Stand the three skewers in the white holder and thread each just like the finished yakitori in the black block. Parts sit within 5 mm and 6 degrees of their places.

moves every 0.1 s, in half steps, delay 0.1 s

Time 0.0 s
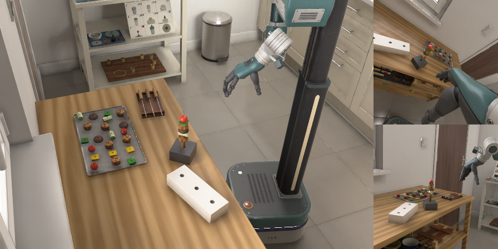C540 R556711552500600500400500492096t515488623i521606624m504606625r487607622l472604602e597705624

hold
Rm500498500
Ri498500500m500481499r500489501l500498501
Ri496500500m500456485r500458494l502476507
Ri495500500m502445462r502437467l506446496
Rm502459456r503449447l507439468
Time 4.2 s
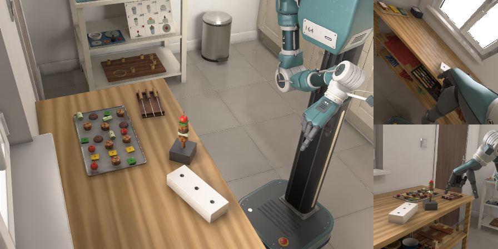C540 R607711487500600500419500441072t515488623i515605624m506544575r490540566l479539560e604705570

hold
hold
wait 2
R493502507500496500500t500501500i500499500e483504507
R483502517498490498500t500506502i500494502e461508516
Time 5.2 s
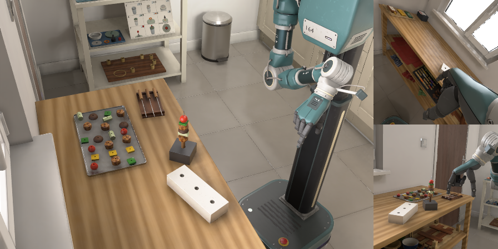C540 R601711493503600499427501431054t515499625i516593626m506544575r490540566l479539560e591706576

R435506560500462490500t500512500i500488500e417490594
R437506558500462490500t500512500i500489500e415482595
R437506558499462492500t500510500i500489500
R438508556499462492500t500509500i500489500
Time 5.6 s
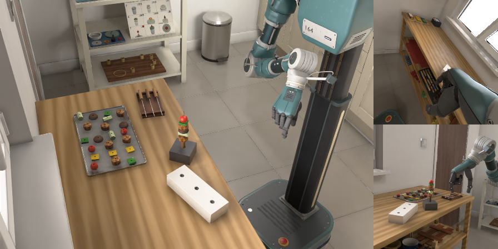C540 R586712507511599500451506413031t515515625i516577626m506544575r490540566l479539560e569703599

R438508556502462490500t500509500i500495500
R440508557504462490500t500501500i500498500
R440506557504462490500t501508498i501489497m500500499r500500499l500500499
R439506559504462489500t500502500i499497500m500500499l501500500
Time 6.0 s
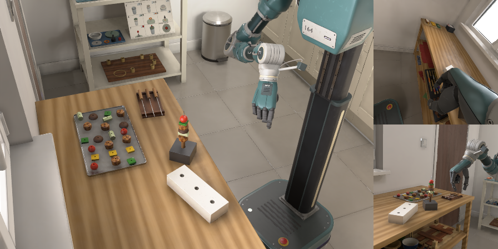C540 R574713517516599504473508404020t515523625i516571626m506544575r490540566l479539560e556695613

R439506559504462489500t500507499i500494499l500500499
R440506557506462491500t501518495i502485495m500500497r500500498l500500498
R442508557506464491500t499500500i500502500m500500501r500500501l500499500
R442506557506464491500r500500501l500500501
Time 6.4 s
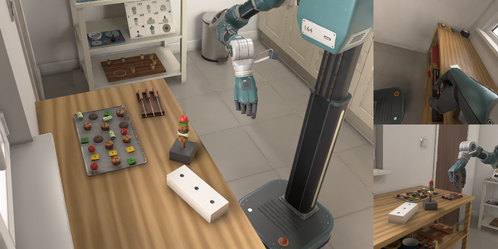C540 R561714530520597512500512401006t516531623i516560624m506544573r490540565l478539559e543678628

R441506559508462491500t499490503m500500502
R442504557508462491500
R447504552507466493500
R454504547507470493500
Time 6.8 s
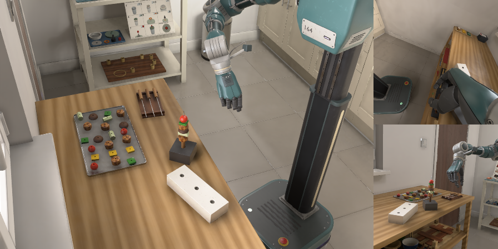C540 R546715543522595522529516406014t515526625i516567625m506544574r490540566l478539560e536664635

R466502535505476495500
R478502523503484496500
hold
R502500502
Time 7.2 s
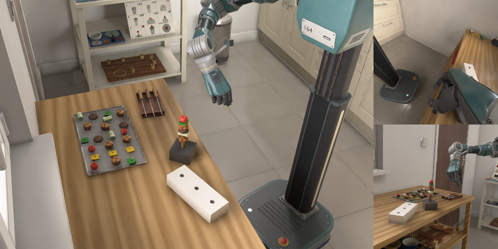C540 R540715550521594528542517411015t515526625i516567625m506544574r490540566l478539560e535663635

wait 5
R504500501
hold
hold
hold
Re496492501
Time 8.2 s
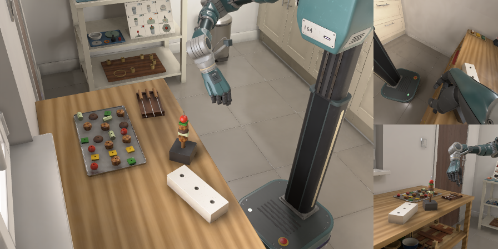C540 R540716550521594528543517411015t515526625i516567625m506544574r490540566l478539560e535662636

Re484472501
Re475458502
R502498498502500502500e474454500
Re476458498
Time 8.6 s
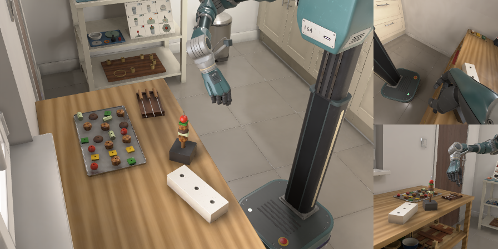C540 R540716550521594528543517411015t515526625i516567625m506544574r490540566l478539560e532658636

Re478456500
R504500501e480458499
R502500502500498500500e482460499
Re483464495
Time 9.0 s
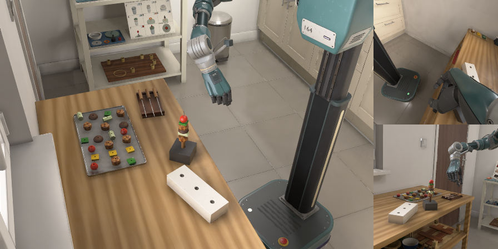C540 R540716550520594529543518411015t515526625i516567625m506544574r490540566l478539560e527650635

Re485466495
Re485466495
Re485466493
Re485466491
